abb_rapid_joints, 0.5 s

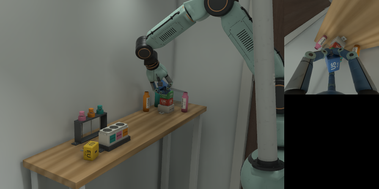R joints -18 24 95 -43 68 18, 491 7 135, 7 -60 -80, 93 33 -17, 37, tips 0 -12 147, 11 6 147, -48 28 148. Torso joints 229. Camera -473 1055 480, 70 -66 -25, -68 -73 3
MoveAbsJ [-18.1,23.5,94.9,-43.3,68.0,18.0], vmax, fine, tool0;
g_MoveTo 37.3;
Set_thumb [0.0,-12.2,147.0];
Set_index [11.0,5.6,147.2];
Set_middle [-47.7,28.0,147.9];
Set_torso [229.2];

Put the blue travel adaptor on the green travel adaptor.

MoveAbsJ [-19.0,26.7,94.2,-54.8,75.4,6.7], vmax, fine, tool0;
g_MoveTo 22.3;
Set_thumb [0.0,-10.9,146.4];
Set_index [8.0,8.6,146.7];
Set_middle [-36.4,21.0,147.7];
